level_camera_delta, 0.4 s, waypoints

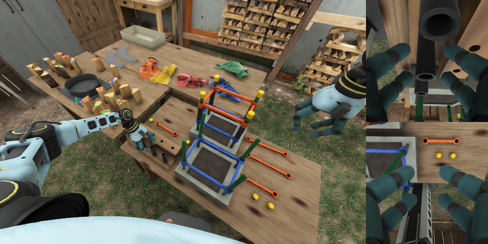R 360 333 237, 0 100 0, 85 0 -53, 25, tips 19 -21 131, 19 21 131, -19 21 131, -19 -20 131. L -184 688 361, 42 88 -22, 45 0 89, 34, tips 18 25 131, 19 -25 131, -19 -25 131, -19 25 131. Base. Camera 796, 0 80 60, 100 0 0

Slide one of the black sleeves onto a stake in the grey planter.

R500500500500500500499i500500500m500500500r500500500 L500516500500500500468t500485497i500521494m500521494r500480495 B500500500
